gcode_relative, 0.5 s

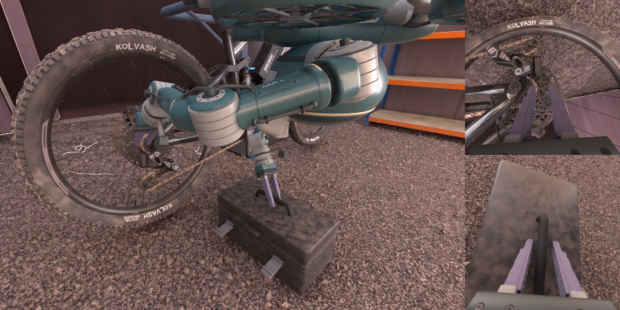R 91 -26 201, -26 55 -79, 68 69 26, 33. L 515 -14 430, 54 -47 -70, 73 68 10, 22. Camera 197 624 675, 6 -91 -41, -100 -6 -1

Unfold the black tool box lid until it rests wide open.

T1 G91 G1 X-1.0 Y0.0 Z-0.2 A0.0 B0.0 C0.0 S9.5
